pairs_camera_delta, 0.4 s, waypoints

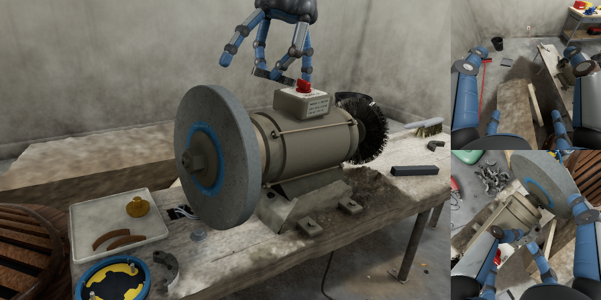R 96 -174 661, -24 92 30, -53 -38 76, 16, tips 0 -20 178, 116 0 176, -1 16 177, -118 -3 176. L -440 -743 952, 83 37 42, 54 -34 -77, 195, tips 0 110 179, 110 0 179, 0 -110 179, -110 0 179. Base. Camera 494, 2 -90 -44

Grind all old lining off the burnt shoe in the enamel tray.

R: position x=-2 y=-25 z=-13 rotation rx=+0.2 ry=-1.1 rz=-0.2 grip=-15 thumb thumb_x=+1 thumb_y=+17 thumb_z=-10 index index_x=+0 index_y=+0 index_z=+0 middle middle_x=-1 middle_y=-22 middle_z=-14 ring ring_x=+2 ring_y=+3 ring_z=+1 | L: position x=+0 y=+0 z=+0
